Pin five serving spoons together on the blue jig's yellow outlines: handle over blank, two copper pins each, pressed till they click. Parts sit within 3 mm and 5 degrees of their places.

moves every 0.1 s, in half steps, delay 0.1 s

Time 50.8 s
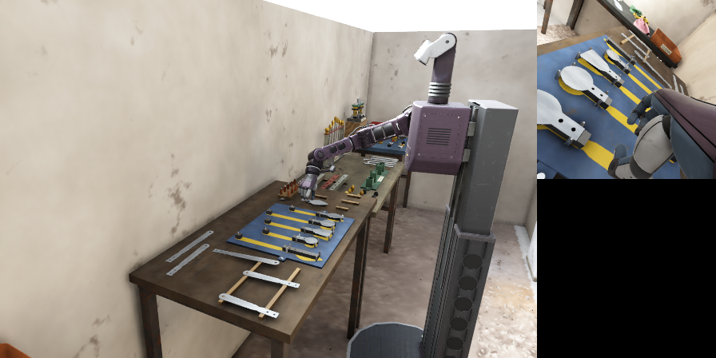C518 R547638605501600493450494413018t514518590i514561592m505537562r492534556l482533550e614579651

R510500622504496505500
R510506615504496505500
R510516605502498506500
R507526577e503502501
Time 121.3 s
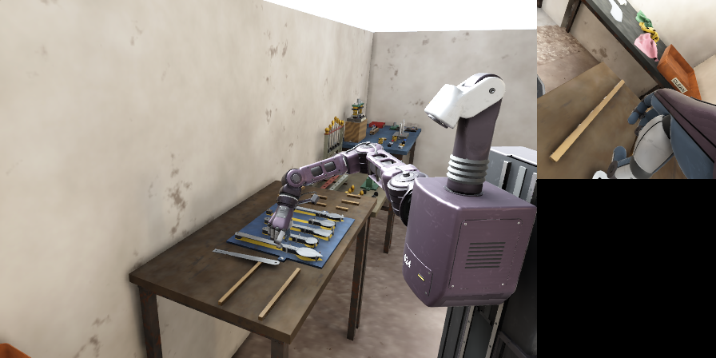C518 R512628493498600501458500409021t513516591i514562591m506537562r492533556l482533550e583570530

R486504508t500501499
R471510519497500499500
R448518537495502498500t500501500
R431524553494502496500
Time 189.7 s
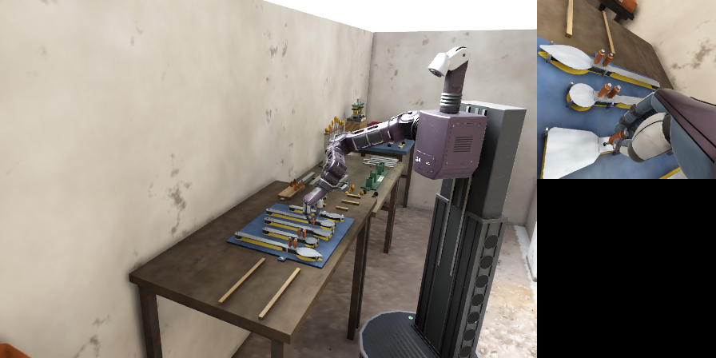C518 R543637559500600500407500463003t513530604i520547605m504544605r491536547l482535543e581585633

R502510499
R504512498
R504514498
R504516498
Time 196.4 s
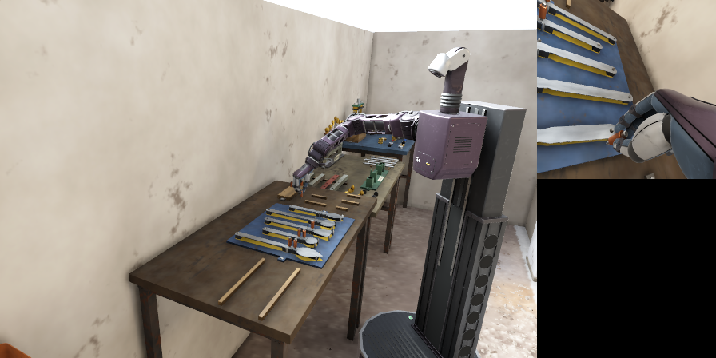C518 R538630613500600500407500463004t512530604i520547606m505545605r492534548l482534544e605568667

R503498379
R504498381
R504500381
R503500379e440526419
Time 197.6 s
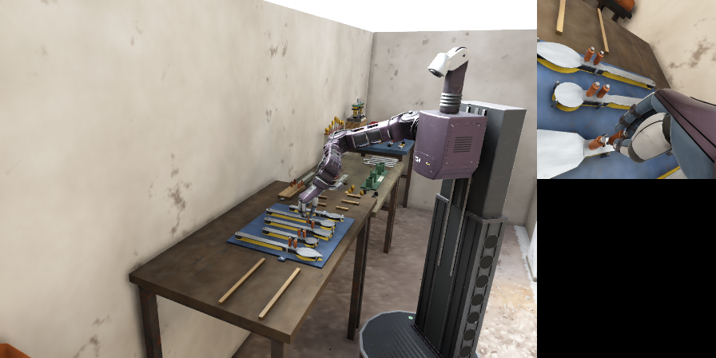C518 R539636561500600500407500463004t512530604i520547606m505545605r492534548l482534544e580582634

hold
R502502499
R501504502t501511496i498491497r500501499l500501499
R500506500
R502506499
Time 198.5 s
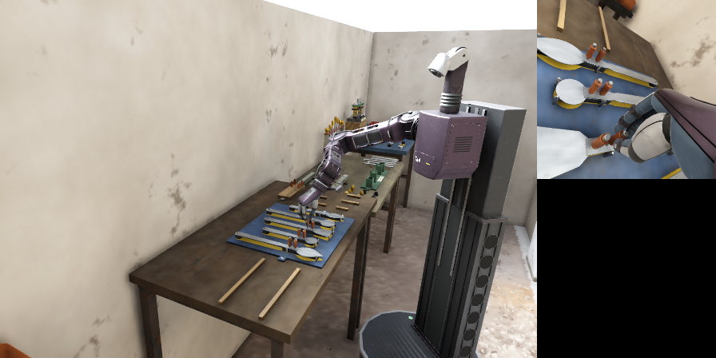C518 R539638561500600500407500463003t512530604i520547606m505545605r492536547l482535543e580583634

R504516498
R504518500
R504516500
hold
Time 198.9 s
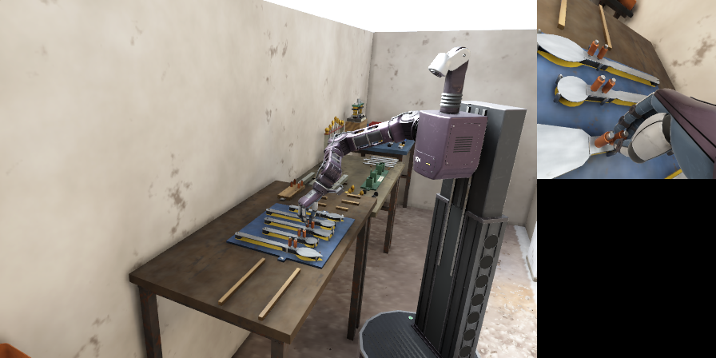C518 R539640561500600500407500463003t512530604i520547606m505545605r492536547l482535543e581584634

hold
R502504499t501506498i499496498m500498499
R502498499t501500500i500499500m500499500
R502496499t500498500i500502500m500502500
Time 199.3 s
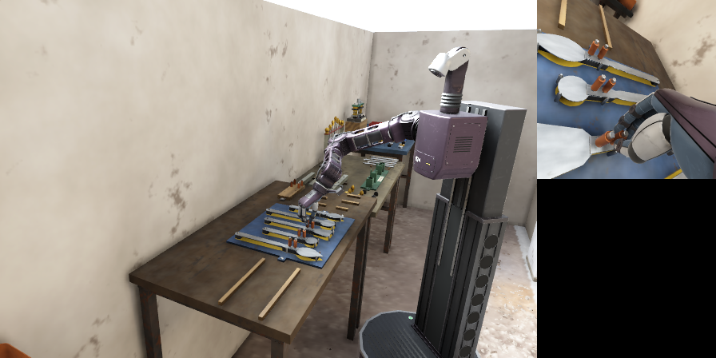C518 R539640561500600500407500463004t511530604i521547606m505546605r492536547l482535543e581584634

R502492499t500496500i500504500m500504500
R503480501t500493500i500509499m500509500r500500501l500500501
R503468507t501494500i499508499m500509500r500499505l501497503
R504460529t501498501i499504500m500505500r500499504l500499503
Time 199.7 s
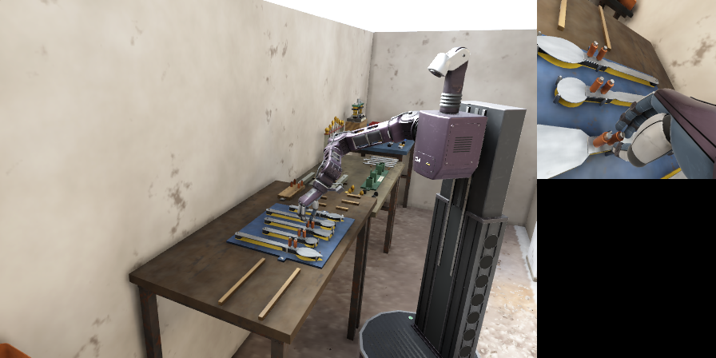C518 R539638561500600500407500463016t512524604i521553605m505552605r492536547l482535543e581584634

R504464555l501498503
R504476585r500498503l500500504
R504488607i500499500e549468586
R506498617r500499503e558466586
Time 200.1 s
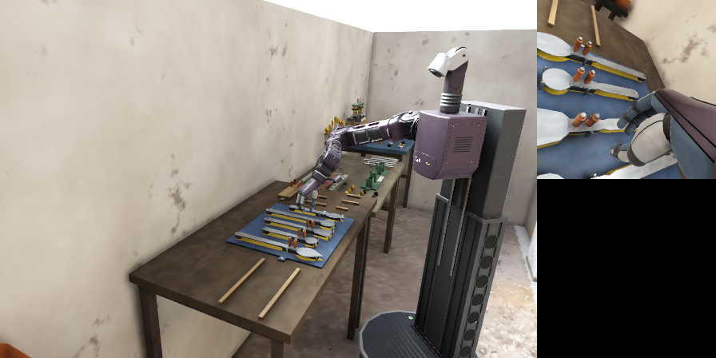C518 R540632574500600500407500463020t512524605i520556605m505555605r492533552l482533548e584579643

R504498618l500500501
R505500615l500500501
R504500618r500501501
R506500617
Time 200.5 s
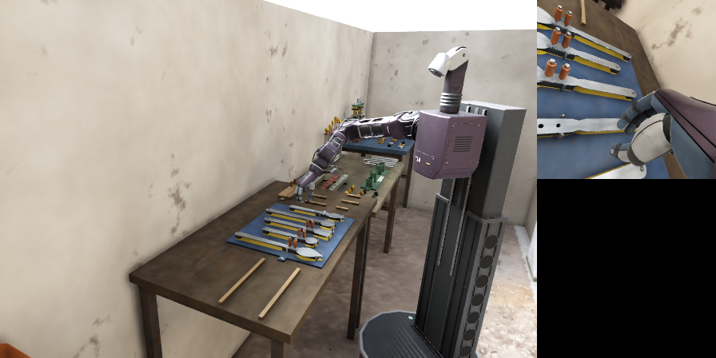C518 R540632597500600500407500463019t512524605i520555605m505555605r492533555l482533550e596573659

R506498617
R504500618
R504500618
R504500618
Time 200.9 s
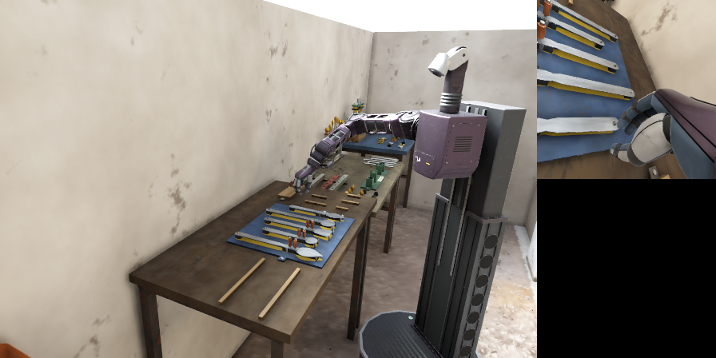C518 R541632620500600500407500463019t512524605i520555605m505555605r492534555l482533550e609567670

R504498618
R504498618
R504498618
R504500616
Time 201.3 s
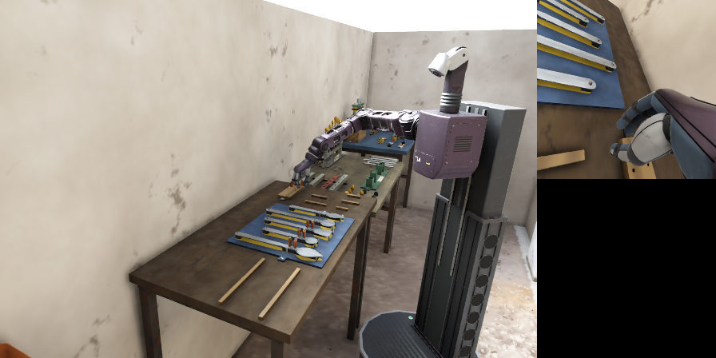C518 R541632644500600500407500463019t512524605i520555605m505555605r492534555l482533550e619562675

R504500616
R505504613
R504512607
R503532579
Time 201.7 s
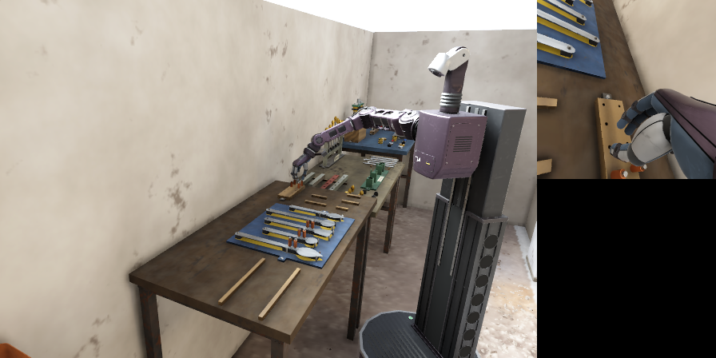C518 R542633667500600500407500464019t512524605i520555605m505555605r492534555l482533550e623561676

R501548548
R502550519
R500538504
R501520497
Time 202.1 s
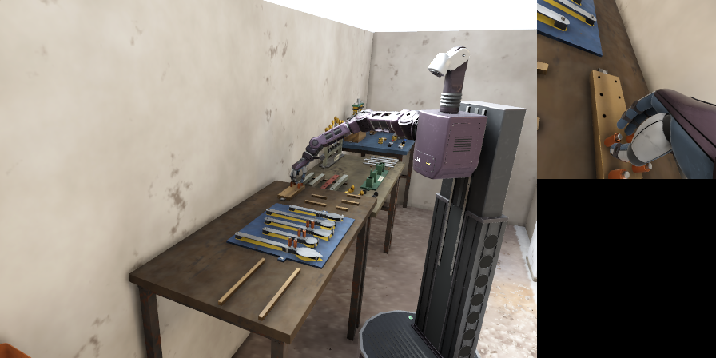C518 R542641677500600500407500463019t512524605i520555605m505555605r492534555l482533550e620564675

hold
hold
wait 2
Rt500506500i500495500m500495500
hold
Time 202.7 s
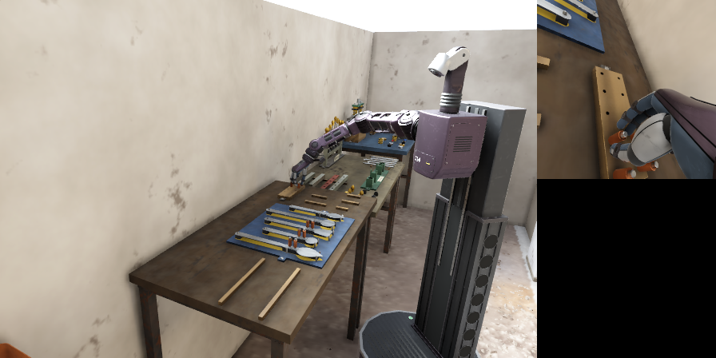C518 R542643676500600500407500463019t512524605i520555605m505555605r492534555l482533550e619565675

Rt500506500i500494500m500495500
Rt500506500i500494500m500495500
Rt500503500i500494500m500495500
Rt500501499i500500499m500495500
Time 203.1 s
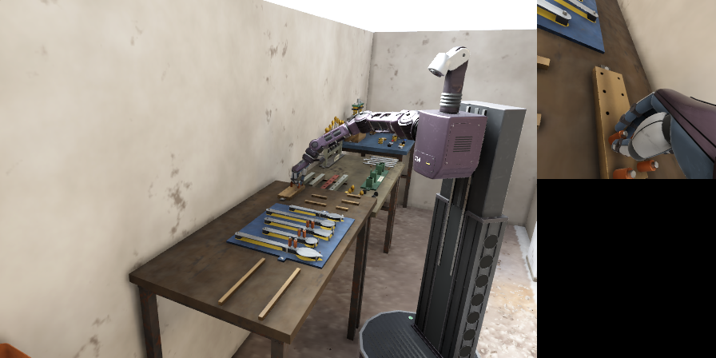C518 R542643676500600500407500463008t512530605i520549606m505549605r492534555l482533550e619565675

Rt501506499i499497499m500499500
Rt501511497i499495499m500499499
Rt501514496i499493498m500497498r500500497l500500498
Rt501512496l501500498
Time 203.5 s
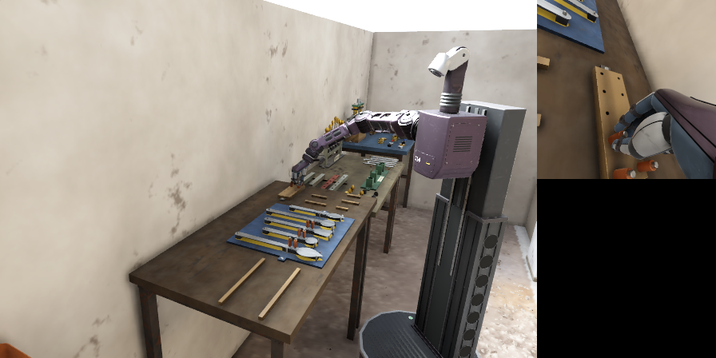C518 R542643676500600500407500463005t512530605i520549606m505548606r492534555l482533550e619565675

R501496497i498493497m500495497
R501484497r500500498l501500498
R499466494t502511497r500500498
R502446480
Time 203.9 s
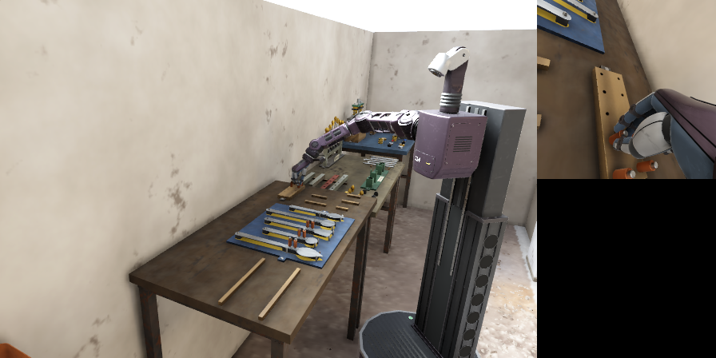C518 R542642676500600500407500463004t512531605i521548606m506548605r492534552l483533548e619565675

R506436458r499500498l500500498
R509448424
R512470395t503513496r500500498l500500498
R512488375t503514495i498492497m499494497r500501498
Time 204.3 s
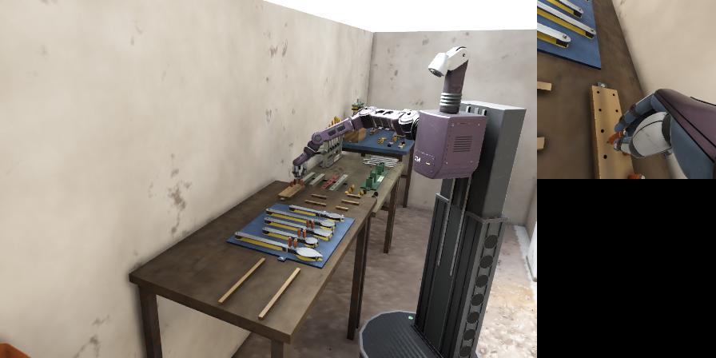C518 R543632669500600501407500463004t511531605i520548606m506548605r492534550l482533545e624560677

R514496375t503515494l500501499
R513500373l500501499
R514500375t503514495i498491497r500501499
R514500375l500501499
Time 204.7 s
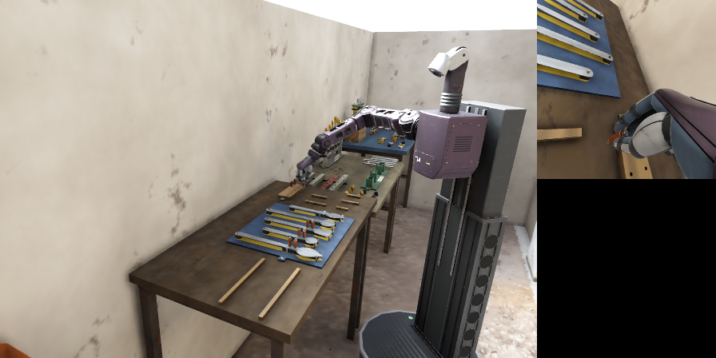C518 R546630646500600501407500463003t512532605i520548606m505547605r492534548l482534544e624560677

R512500375e457518486
R512500375e444520476
R511498373
R514500375
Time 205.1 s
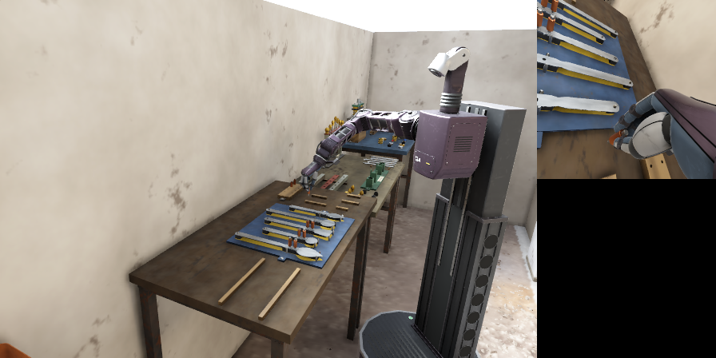C518 R548630622500600500407500463003t512532605i521548606m505547605r492535547l482535543e616564674

R514500375
R514498375
R515500376
R513506388e431536434
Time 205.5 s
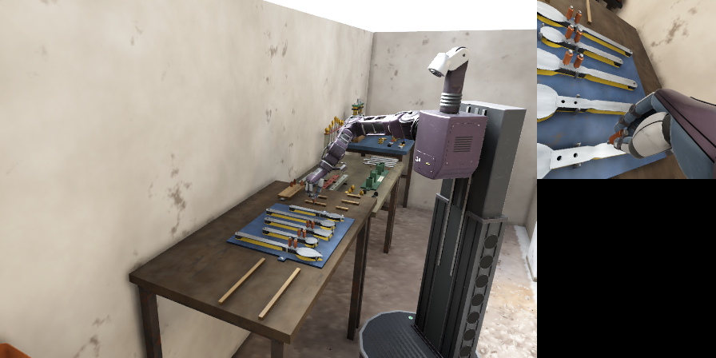C518 R551630597500600500407500463003t512532605i521548606m505547605r492535547l482535543e602571665

R511516404
R509524433
R505528461
R503520486
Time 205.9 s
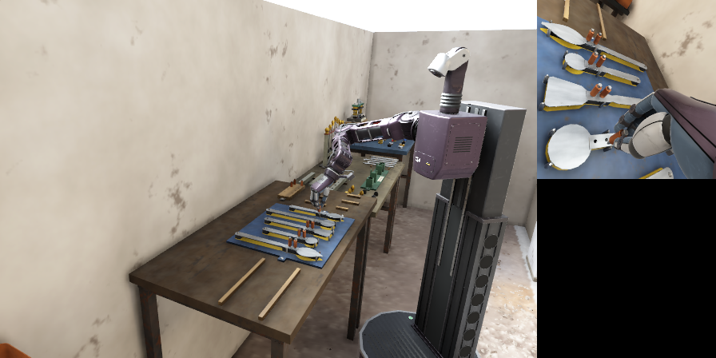C518 R553633578500600500407500463003t512532605i521548606m505547605r492535547l482535543e591578653

hold
R504500498
hold
hold
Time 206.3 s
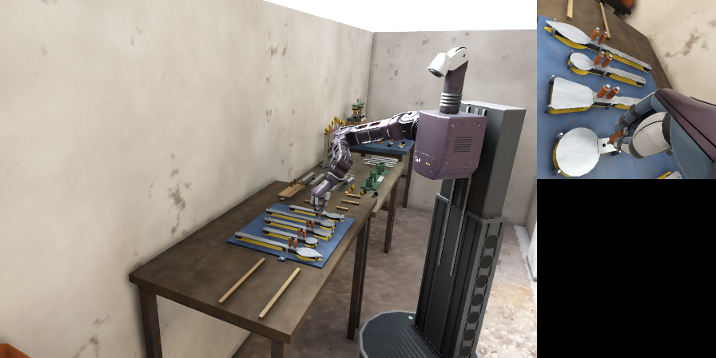C518 R553636577500600500407500463003t512532605i521548606m505547605r492535547l482535543e590580651

R502504499t504514495i497489496r499501500
R502508499
R502510499
R502508499
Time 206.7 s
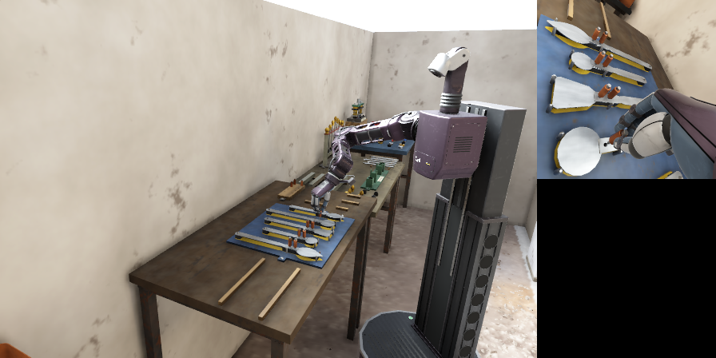C518 R554636577500600500407500463003t512532605i520548606m505547605r491536547l482535543e590580651

R502508499
R502510499
R502512499
R502514499
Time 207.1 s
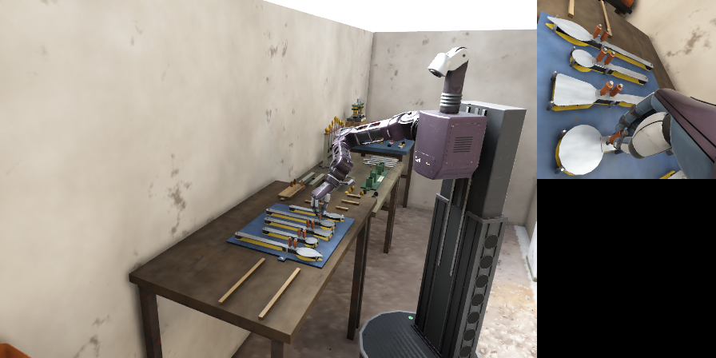C518 R554638577500600500407500463003t512532605i520548606m505547605r491536547l482535543e590581651

R503516501
R503518501
hold
R502510499
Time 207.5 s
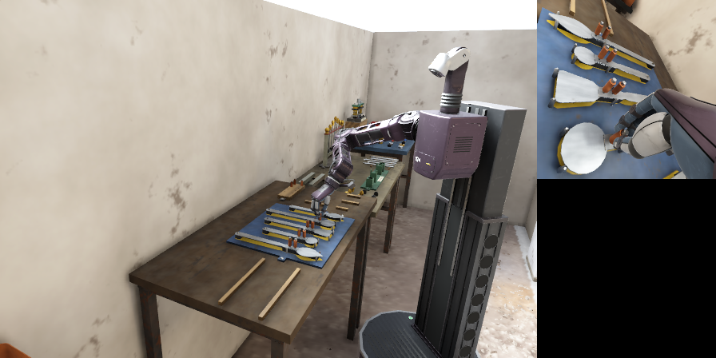C518 R554640577500600500407500463003t512532605i520548606m505547604r491536547l482535543e591582651

hold
hold
R503510501
R503506501t501507498i499494498m500498499
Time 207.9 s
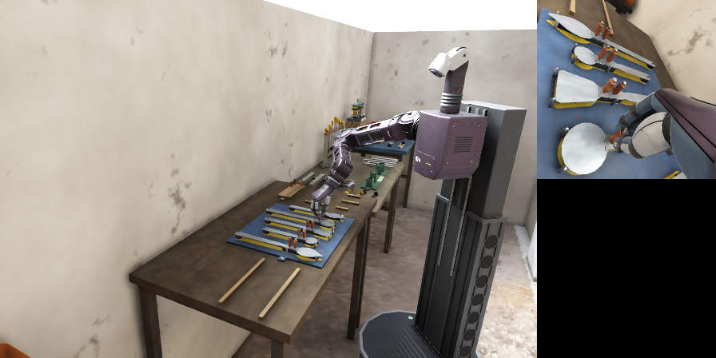C518 R554640577499600500407499463003t512532605i520548606m505547604r491536547l482535543e591582651

R503502501t500499500i500499500m500499500
R502498499t500498500i500502500m500502500
R500496500t500496500i500504500m500504500
R500488500t500492499i500508499m500509500r500500501l500500501
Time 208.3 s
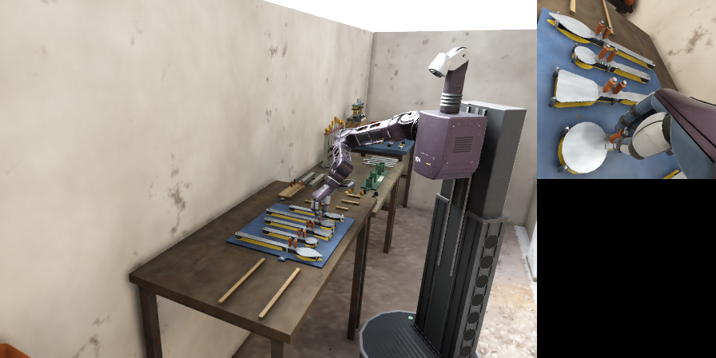C518 R554640577500600500407500463006t512530605i521550606m505547604r491536547l482535543e591582651

R501474502i499507499m500510501r500499504l500500503
R498462516t501496500i499503499m501504501r500499503l500499503
R494460542r500499505l501498504
R487468573i500499500l500499503e539454555
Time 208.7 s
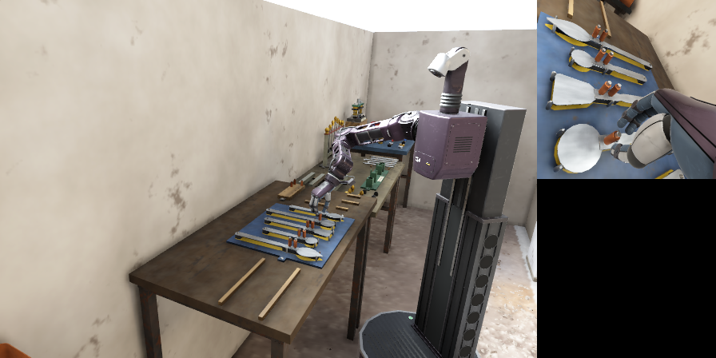C518 R554636578500600500407500463021t512523604i520557605m505557605r491535550l481535545e591580652

R483482598i500499500r500499504e556452565
R479494613l500500501e565452566
R478500618l501500501
R478500616
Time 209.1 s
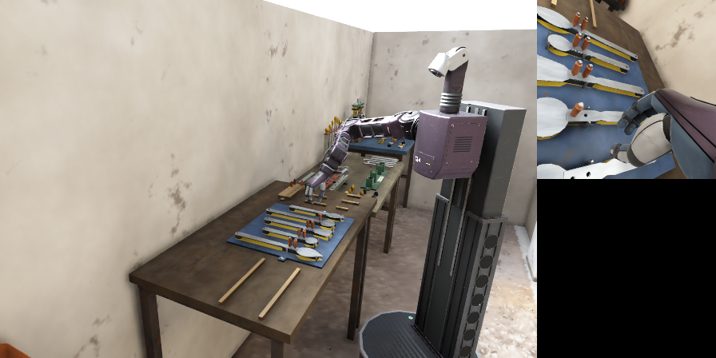C518 R550632596500600500407500463020t513523605i520556605m506555605r491534555l481534548e600571664

R478500618
R480498617l500500501
R478498618
R478500618
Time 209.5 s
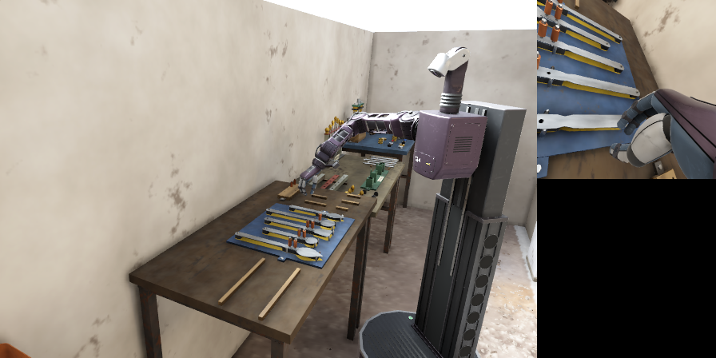C518 R546632619500600500407500463020t513523605i520556605m506555605r491534555l482533549e612565672

R478500616l501499500
R478500616
R478498616
R478500616
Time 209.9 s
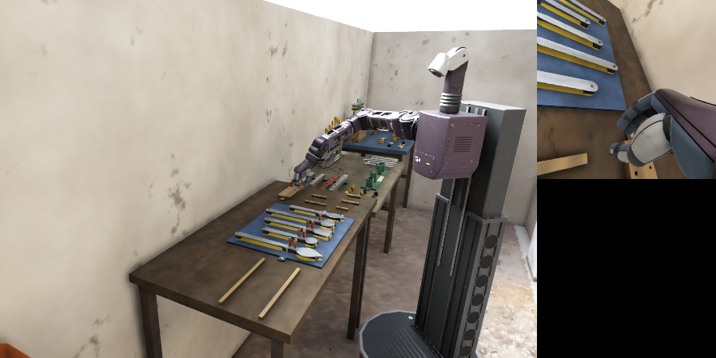C518 R541632642500600500407500463020t513523605i520556605m506555605r491534555l482533550e619562675

R479500615
R478502616
R479504613
R482518595
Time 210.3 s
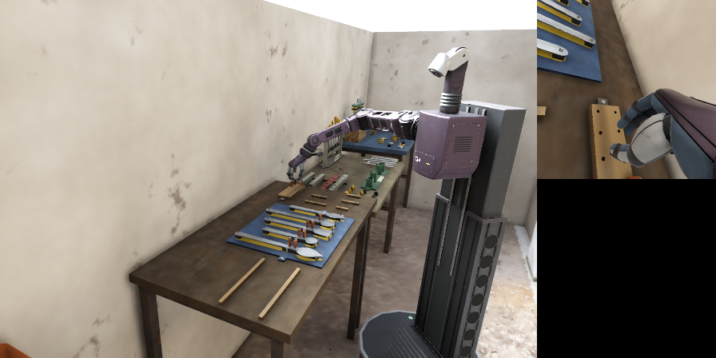C518 R536632666500600500407500464020t513523605i520556605m506555605r491534555l482533550e618563675

R487540566
R493552535
R497548514
R501530502
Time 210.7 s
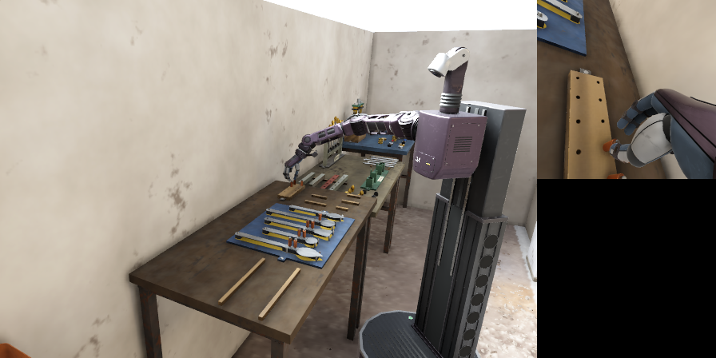C518 R533639680500600500407500463020t513523605i520556605m506555605r491534555l482533550e611569671

hold
hold
hold
Rt500505500i500496500m500495500
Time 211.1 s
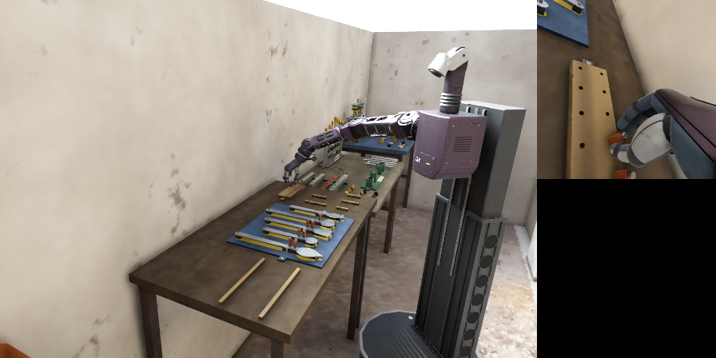C518 R533643681500600500407500463020t513523605i520556605m506555605r491534555l482533550e610571670

R504500498
Rt500505500i500495500m500495500
Rt500505500i500495500m500494500
Rt500505500i500495500m500495500
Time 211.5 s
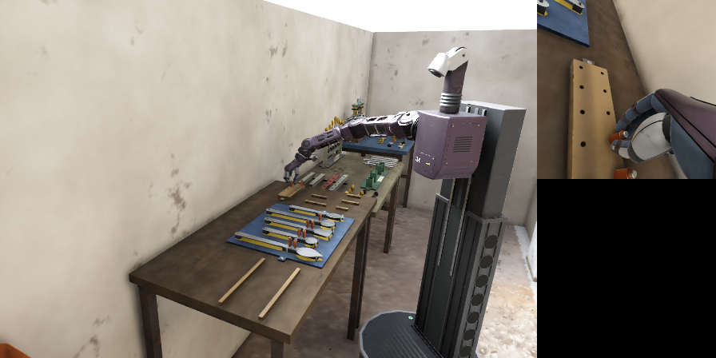C518 R533643681500600500407500463010t513528605i520551605m506550605r491534555l482533550e610571670

Rt500501500i500495500m500494500
Rt500504498i500499499m500498498
R501498497t501510496i499498498m499497497r500500499l500500499
Rt501515495i499496498m499496497r500500497l500500498
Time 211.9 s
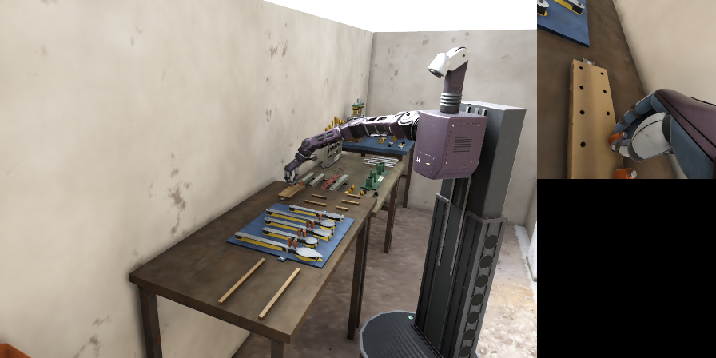C518 R533643681500600500407500463006t513529605i520548605m506547605r491534555l482533550e610571670

Rm499495498l501500498
R501490497t501511496i499494498l501500498
R501478497i498493498r500500498l501500498
R502460490i498492497r500500498
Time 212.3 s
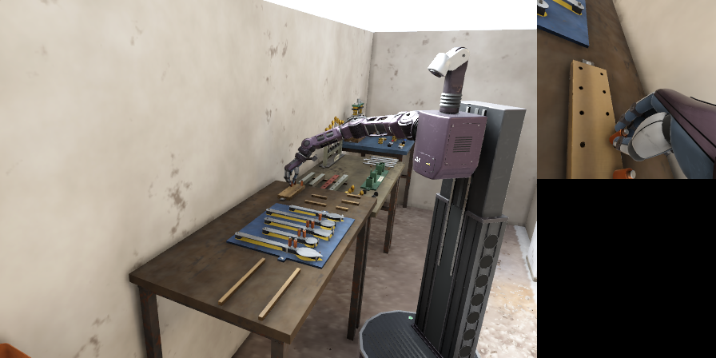C518 R533642681500600500407500463004t513532604i520550605m505546605r491533552l483533547e610571670

R504442479r500500498l500500498
R508440453
R512454421r500500498l500500498
R516476395
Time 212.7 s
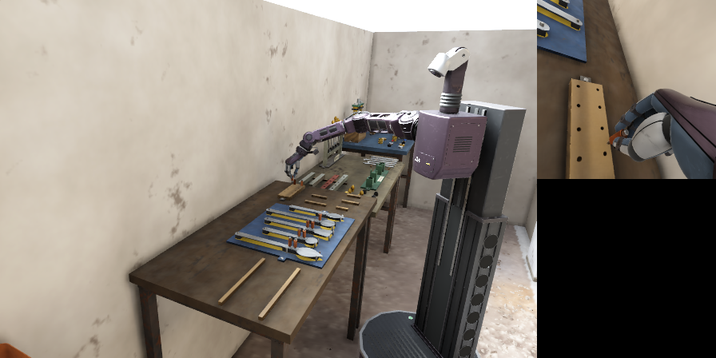C518 R534632675500600500407500463004t513532604i520549605m504546605r492533550l482533545e615565673

R518490384
R517496382
R516500380t500510497r500501499l500501499
R517500382e488498498
